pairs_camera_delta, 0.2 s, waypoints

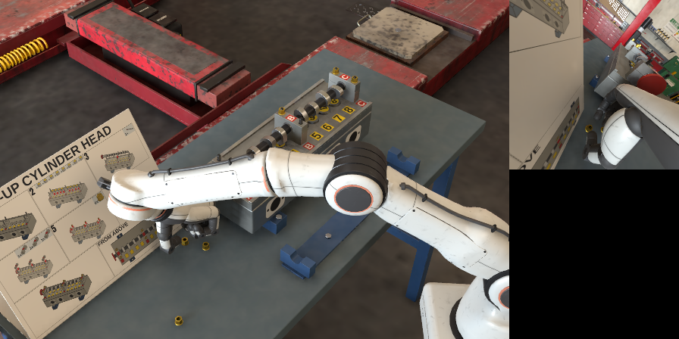R -152 154 1530, 0 73 69, 66 -52 55, 15, tips 24 41 155, 24 93 156, 9 62 105, -14 57 94, -30 56 85. Base. Camera 1178, 0 -73 -68

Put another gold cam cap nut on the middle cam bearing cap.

position x=-1 y=+13 z=+13 rotation rx=+0.1 ry=+0.0 rz=+0.0 grip=-8 thumb thumb_x=+1 thumb_y=+4 thumb_z=+0 index index_x=+1 index_y=-8 index_z=+0 middle middle_x=+0 middle_y=+0 middle_z=-2 ring ring_x=+0 ring_y=+0 ring_z=+0 little little_x=+0 little_y=+0 little_z=+0 | base forward=+0 left=+0 turn_left=+0.0
